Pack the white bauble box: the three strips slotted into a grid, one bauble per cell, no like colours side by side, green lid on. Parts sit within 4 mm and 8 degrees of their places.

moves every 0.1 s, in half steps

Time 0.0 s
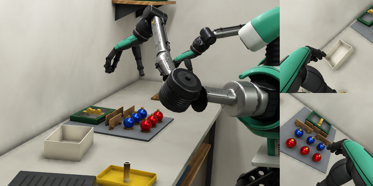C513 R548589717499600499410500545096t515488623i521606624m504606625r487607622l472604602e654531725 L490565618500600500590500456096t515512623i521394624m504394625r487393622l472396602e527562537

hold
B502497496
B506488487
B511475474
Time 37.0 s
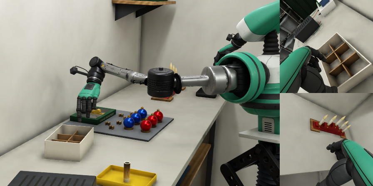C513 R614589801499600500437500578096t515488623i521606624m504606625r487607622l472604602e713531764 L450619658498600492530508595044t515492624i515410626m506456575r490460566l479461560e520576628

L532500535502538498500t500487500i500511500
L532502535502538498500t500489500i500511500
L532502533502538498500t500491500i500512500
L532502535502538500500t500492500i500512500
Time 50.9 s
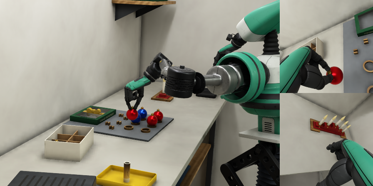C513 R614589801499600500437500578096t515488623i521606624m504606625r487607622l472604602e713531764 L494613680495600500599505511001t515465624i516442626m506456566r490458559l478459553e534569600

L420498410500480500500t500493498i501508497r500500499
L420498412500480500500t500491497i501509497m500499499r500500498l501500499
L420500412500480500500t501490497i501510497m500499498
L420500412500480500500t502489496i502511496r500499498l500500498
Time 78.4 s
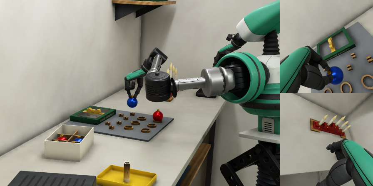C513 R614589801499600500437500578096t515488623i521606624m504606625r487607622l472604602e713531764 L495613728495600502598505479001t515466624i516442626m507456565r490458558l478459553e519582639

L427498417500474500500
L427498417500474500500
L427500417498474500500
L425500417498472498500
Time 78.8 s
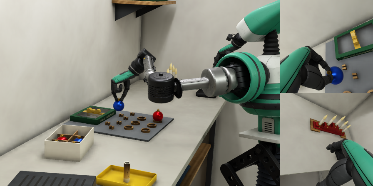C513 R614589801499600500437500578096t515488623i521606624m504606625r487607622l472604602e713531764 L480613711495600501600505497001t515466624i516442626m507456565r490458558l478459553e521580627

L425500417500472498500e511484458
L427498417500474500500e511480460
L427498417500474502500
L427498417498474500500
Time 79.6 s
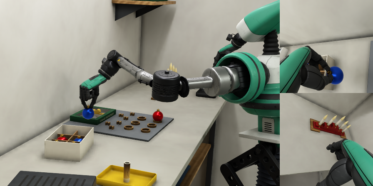C513 R614589801499600500437500578096t515488623i521606624m504606625r487607622l472604602e713531764 L450613677497600499594503535001t515465624i517442625m507456565r490458558l478459553e524577616

L429498419498474502500t501491498i501508498m500499499r500500499l500500499
L432498424498474502500t501490497i501510497m500499498r500499498l500499498
L438498431500478502500t501489497i501512496
L453498447500482502500t501488496i501513495
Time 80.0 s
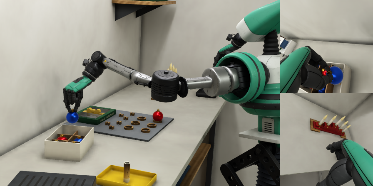C513 R614589801499600500437500578096t515488623i521606624m504606625r487607622l472604602e713531764 L436613661497600499586503550001t515465624i516443625m507455564r490457556l478458551e524577618

L467498463498488502500i502513495m500500499
L485500484
L495498495500498500500t501492497i501508497
Lt501495498i501505498
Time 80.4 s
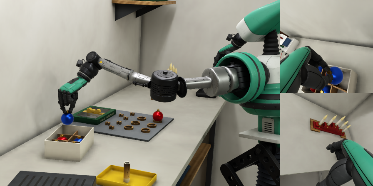C513 R614589801499600500437500578096t515488623i521606624m504606625r487607622l472604602e713531764 L433613658497600498584503554001t515465624i516443625m507455563r490457556l478458551e523577620

Lm500500501r500501501l501501501
L500502500m500501502
L502518500500500502500r500501502l501501502
L502536500503500504500
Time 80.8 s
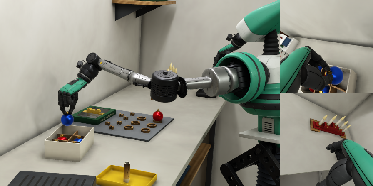C513 R614589801499600500437500578096t515488623i521606624m504606625r487607622l472604602e713531764 L433615658496600499584504554001t515465624i516443625m507456565r490458558l479459553e523577619

L502556500
L502568500
L502562500
L500546500
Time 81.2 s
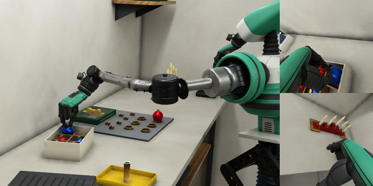C513 R614589801499600500437500578096t515488623i521606624m504606625r487607622l472604602e713531764 L433627658496600499584504554001t515465624i516443625m507456565r490458559l479459553e524580618

L500530500m500500501
L502520502
L502510500
L500504500
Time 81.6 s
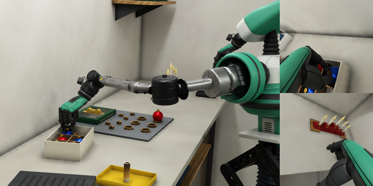C513 R614589801499600500437500578096t515488623i521606624m504606625r487607622l472604602e713531764 L433631658495600499584504554001t515465624i516443625m507456566r490458559l479459553e524581618

hold
hold
Lt500496499i500504499
L500500500t500499500i500501500
Lt500501500i500499500
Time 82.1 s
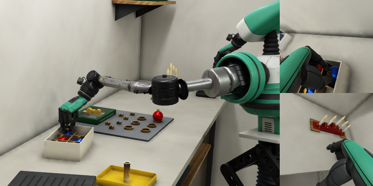C513 R614589801499600500437500578096t515488623i521606624m504606625r487607622l472604602e713531764 L433631658495600499584504554002t515466624i516442625m507456566r490458559l479459553e524581618

Lt500501500i500499500
Lt500502500i500498500
L502496500t500503500i500498500
L502480500t500503500i499497500
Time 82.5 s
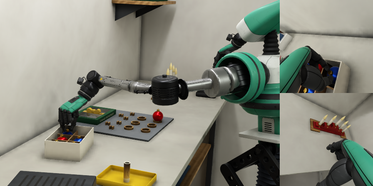C513 R614589801499600500437500578096t515488623i521606624m504606625r487607622l472604602e713531764 L433631658496600499584504554006t515469624i516440625m507456566r490458559l479459553e524581618

L502458502i499496500m500500502r500501503l500501502
L514442514500504500500t500502500m500499504r500502503l500502503
L533440527500508500500i500497500m499500504r500502504
L556460545500516500500m499499504r500501503l501501503
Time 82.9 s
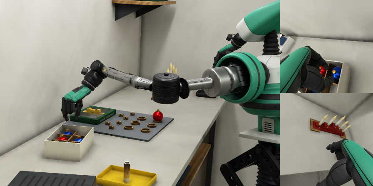C513 R614589801499600500437500578096t515488623i521606624m504606625r487607622l472604602e713531764 L438620662495600500586504550010t515471624i515436625m506456570r490460562l478461556e524578616

L575484560500524500500m500500502
L587498571498530500500m500500502r500500502
L589502572500530498500m500500502r500500502l500500501
L590502574500528498500l500500501
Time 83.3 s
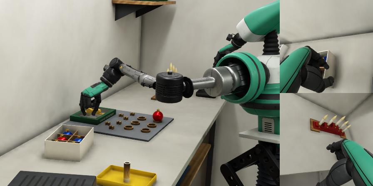C513 R614589801499600500437500578096t515488623i521606624m504606625r487607622l472604602e713531764 L455619676494600500595505532011t515471624i515435625m506456572r490460565l479462558e527577611

L590502574500528498500m500500502l500500501
L590502574500528498500r500499501e497496505
L590502574500528498500m500501501l500499501
L590500574500528498500
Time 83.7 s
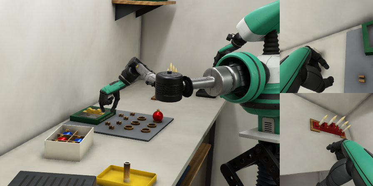C513 R614589801499600500437500578096t515488623i521606624m504606625r487607622l472604602e713531764 L473619691494600500599506513010t515471624i515435625m506456574r490460566l479461559e526576612

L590504574500528498500
L588502574500528498500
L588502574500528500500
L589502572500528500500
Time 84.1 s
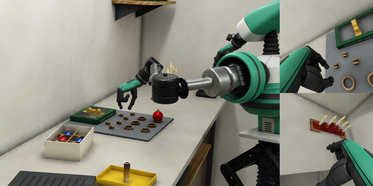C513 R614589801499600500437500578096t515488623i521606624m504606625r487607622l472604602e713531764 L491620707494600501600506493010t515471624i515435625m506456574r490459566l479461560e524579618

L589502572500528498500e484512547
L589500572500528498500
L587500572500528500500
L583502569500530500500
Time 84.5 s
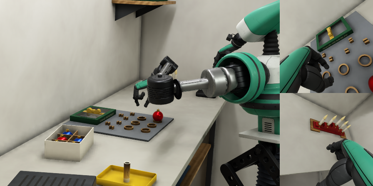C513 R614589801499600500437500578096t515488623i521606624m504606625r487607622l472604602e713531764 L510620722495600502596506473010t515471624i515435625m506456574r490459566l479461560e521582628

L578504564500530498500
L573512561500520498500
L569522557500510500500e498520569
L554528544
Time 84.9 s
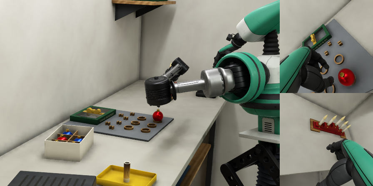C513 R614589801499600500437500578096t515488623i521606624m504606625r487607622l472604602e713531764 L524624734495600502592505462010t515471624i515435625m506456574r490459566l479461560e519587642

L535522529
L518514513
hold
hold
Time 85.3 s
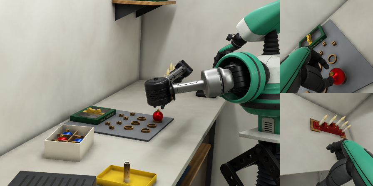C513 R614589801499600500437500578096t515488623i521606624m504606625r487607622l472604602e713531764 L527626737495600502592505462010t515471624i515435625m506456574r490459566l479461560e520589647

hold
L498510500t500498500i500503500
L498518500t500496500i500505500
L498522500
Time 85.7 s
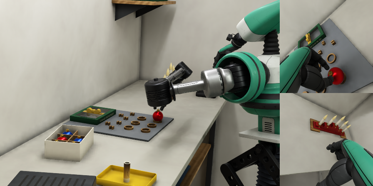C513 R614589801499600500437500578096t515488623i521606624m504606625r487607622l472604602e713531764 L527628737495600502592505462006t515469624i515438626m506456574r490459566l479461560e520590647

L498518500t500496500i500505500
L498512500t500496500i500505500
Li501505500
Lt500501500i501506500
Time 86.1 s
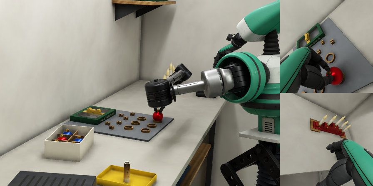C513 R614589801499600500437500578096t515488623i521606624m504606625r487607622l472604602e713531764 L527630737495600502592505462003t515467625i516442626m506456574r490459566l479461560e520590647

Lt501496499i501505498
Lt501491497i501509496m500500498r500500498l500500498
Lt501488497i501509496m500500497r500500497
Lt501487496i502510496m500500497l501500497
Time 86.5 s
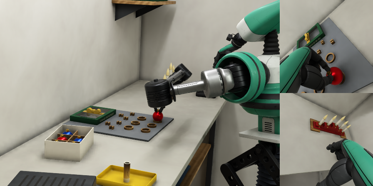C513 R614589801499600500437500578096t515488623i521606624m504606625r487607622l472604602e713531764 L527630737495600502592505462002t515467624i516443625m506456572r490459564l479461558e520590647

Lt501491498i501507498m500500497r500500497
L500500500m500500497r500500497l501500498
L500482500m500500497l500500498
L498458498
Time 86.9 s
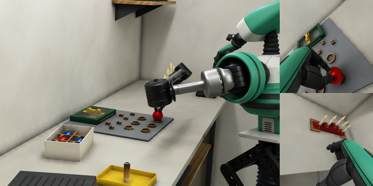C513 R614589801499600500437500578096t515488623i521606624m504606625r487607622l472604602e713531764 L527628737495600502592505462001t515466624i516443626m506456568r490460561l479461555e520590647

L495426495t501491497i502510497m500500498r499499498l500499498
L486410486t501490497i502511496m500500498e492462491
L465428463500490500500t501488497i502512496m500500497r500499498l500499498
L443462441500478500500t501487496i502513495r500499498
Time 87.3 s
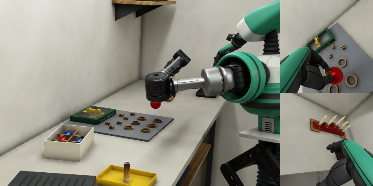C513 R614589801499600500437500578096t515488623i521606624m504606625r487607622l472604602e713531764 L522613732495600502594505466001t515466624i516443626m507456566r490459559l479459553e519584644

L428488425500472500500
L421496416500470500500t502486495i502513495m500499498r500499498l500499498
L419500414500470500500
L419498414500470500500
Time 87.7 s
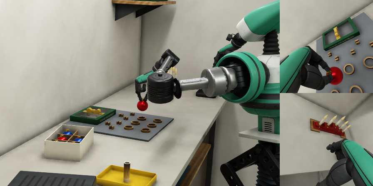C513 R614589801499600500437500578096t515488623i521606624m504606625r487607622l472604602e713531764 L506613715495600501599505486001t515465624i516443626m507455564r490458557l478458551e521581629

L419500414500470500500
L419498414500470500500
L419500414498472498500
L417498415498472500500
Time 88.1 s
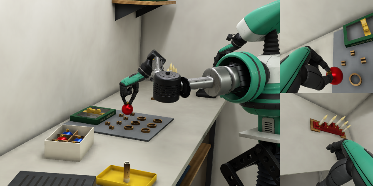C513 R614589801499600500437500578096t515488623i521606624m504606625r487607622l472604602e713531764 L489612697496600500600504507001t515465624i516443626m507455564r490458557l478458551e525577615

L419500414500470500500
L419500416500470500500
L419498414500470500500
L419498414500472500500m500500499r499499499
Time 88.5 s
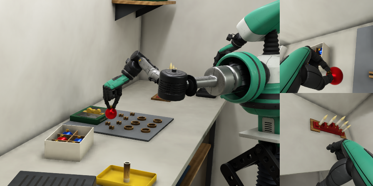C513 R614589801499600500437500578096t515488623i521606624m504606625r487607622l472604602e713531764 L472613679496600500596504528001t515465624i516443626m507455563r490458557l478458551e529573607

L419498414498472500500
L419500416498472500500
L422500420500472502500
L428500425500474502500
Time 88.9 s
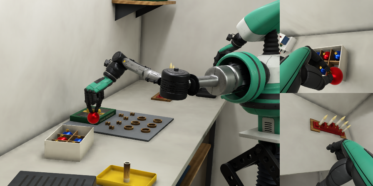C513 R614589801499600500437500578096t515488623i521606624m504606625r487607622l472604602e713531764 L456613662497600499589503546001t515465624i516443626m507455563r489457556l478458551e530572605

L446498442498480502500
L463498462498486500500
L481498481
hold
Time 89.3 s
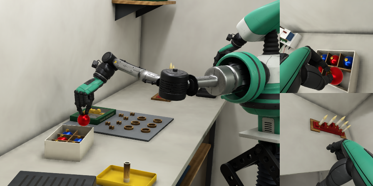C513 R614589801499600500437500578096t515488623i521606624m504606625r487607622l472604602e713531764 L449612655497600498585503553001t515465624i516443626m507455563r489457556l478458551e530573606

L500500500500500502500
hold
hold
L502516502
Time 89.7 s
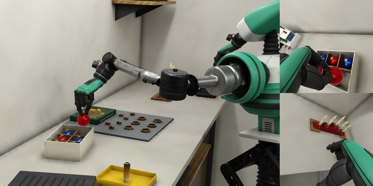C513 R614589801499600500437500578096t515488623i521606624m504606625r487607622l472604602e713531764 L449613655497600498585504553001t515465624i516443626m507455563r489457556l478458551e530573606

L502536502498498502500
L500558502
L500570502
L500564500
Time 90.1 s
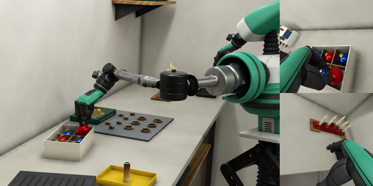C513 R614589801499600500437500578096t515488623i521606624m504606625r487607622l472604602e713531764 L449625655496600497584505554001t515465624i516443626m507455563r489457556l478458551e530574606

L500548500
L500530500
L502522500
hold
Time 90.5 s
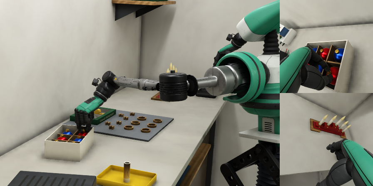C513 R614589801499600500437500578096t515488623i521606624m504606625r487607622l472604602e713531764 L449631655496600497584505554001t515465624i516443626m507455563r489457556l478458551e529575606

hold
hold
L500500500t502490497i502510497
Lt500497499i500503499
L500502500t500501500i500499500
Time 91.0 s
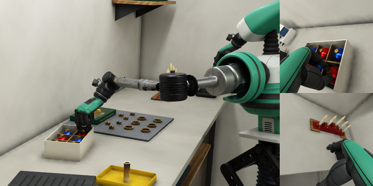C513 R614589801499600500437500578096t515488623i521606624m504606625r487607622l472604602e713531764 L449632655496600497584505554002t515466624i516443626m507455563r489457556l478458551e529575606

Lt500501500i500499500
Lt500502500i500498500
L500496500t500502500i500498500
L500482500t500506500i499493500m500500502r500501501l500501501
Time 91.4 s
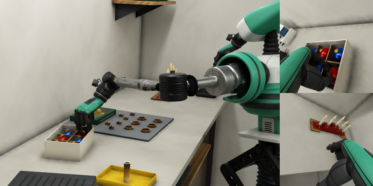C513 R614589801499600500437500578096t515488623i521606624m504606625r487607622l472604602e713531764 L449631655496600497584505554006t515468624i516440626m507455563r489457556l478458551e529575606

L500466502t500504500i499494500r500500503l500500503
L502448510t500502500m500501507r500502506l500501503
L505442517m500503506r500501503l501502506
L506452523m500501507r501503504
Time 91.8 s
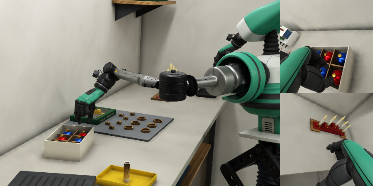C513 R614589801499600500437500578096t515488623i521606624m504606625r487607622l472604602e713531764 L450621658496600498584505554011t515471624i515435626m507457569r490459561l478460556e529574607

L504470524m500500505r501502504l500500503
L503486516l500500502
Lr500500502
Lm499500501r499499502l501501502
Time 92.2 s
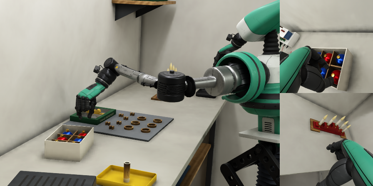C513 R614589801499600500437500578096t515488623i521606624m504606625r487607622l472604602e713531764 L450619661496600497584505554011t515471624i515435626m507457573r490461565l478461559e528575609

L500500498
Lr500499501
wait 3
L500500498
hold
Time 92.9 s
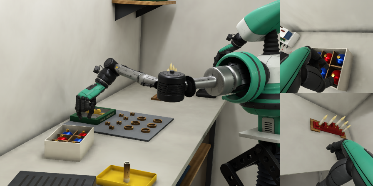C513 R614589801499600500437500578096t515488623i521606624m504606625r487607622l472604602e713531764 L450619660496600497584505554011t515471624i515435626m506457574r490460566l479461560e528575609

L500500500
hold
L500500510500504500500t500505500i500496499
L500500526500510500500t500510500i500490499
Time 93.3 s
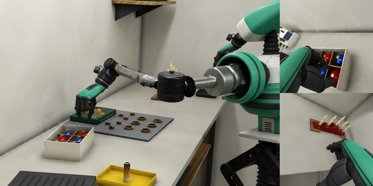C513 R614589801499600500437500578096t515488623i521606624m504606625r487607622l472604602e713531764 L450619662496600497585505552014t515474624i515433625m506457574r490460566l479461560e528575609

L501500553500518498500t500515500i500485500
L501502577502526498500t500518500i499482500
L502504595502534498500t500518500i500482500
L503504603500536498500t500516500i500485500
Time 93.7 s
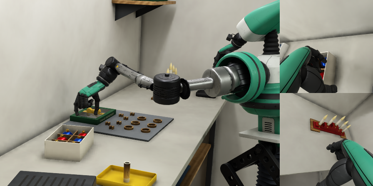C513 R614589801499600500437500578096t515488623i521606624m504606625r487607622l472604602e713531764 L450619678497600498594503535045t515494625i515411625m506457574r490460566l479461560e525579615

L504502605500536498500
L502502605502538500500
L502502605502538500500
L502502607502538500500e486510563
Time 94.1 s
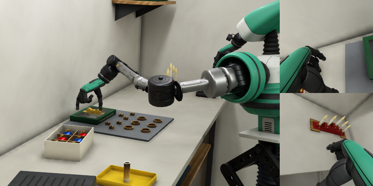C513 R614589801499600500437500578096t515488623i521606624m504606625r487607622l472604602e713531764 L451620700498600499600502509056t515502625i515405626m506457574r490460566l479461560e521584628

L502502607500538498500
L502502605500538498500
L504504605502536500500
L502502605502536500500
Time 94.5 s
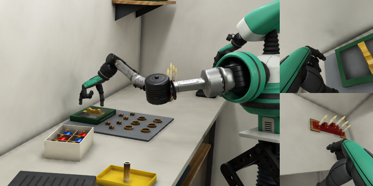C513 R614589801499600500437500578096t515488623i521606624m504606625r487607622l472604602e713531764 L451621721500600500598500482056t515502625i515405626m506457574r490460566l479461560e519585642

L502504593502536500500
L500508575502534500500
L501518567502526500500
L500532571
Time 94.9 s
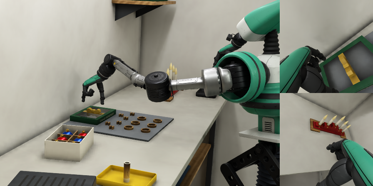C513 R614589800499600500437500578096t515488623i521606624m504606625r487607622l472604602e713531764 L451623738501600500592499462056t515502625i515405626m506457574r490460566l479461560e520586656

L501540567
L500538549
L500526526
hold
